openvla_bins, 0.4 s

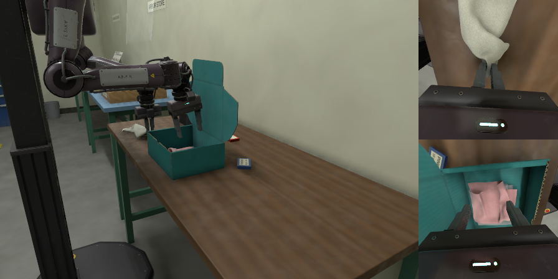R -70 -32 1018, 15 90 40, -86 32 -39, 70. L -276 -38 1330, 3 94 34, 87 -20 44, 10. Base. Camera 446, 0 -94 -33

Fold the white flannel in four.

128 128 128 128 128 128 163 135 147 121 125 126 133 12 128 128 128
